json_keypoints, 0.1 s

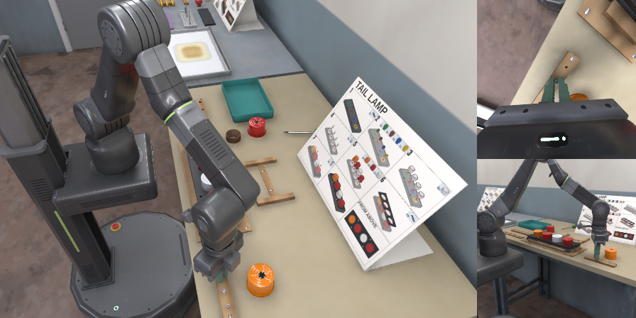R 296 -502 27, 0 0 -100, 78 62 0, 8. Base. Camera 236 -892 760, 18 70 -69, 97 -25 0
{"arm": {"points": [295.9, -501.9, 146.7, 285.1, -510.3, 26.6, 306.8, -493.2, 26.7]}, "base": [0.0, 0.0, 0.000]}

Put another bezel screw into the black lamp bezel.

{"arm": {"points": [297.0, -501.7, 161.7, 289.2, -507.9, 41.7, 304.7, -494.9, 41.8]}, "base": [0.0, -0.1, 0.000]}
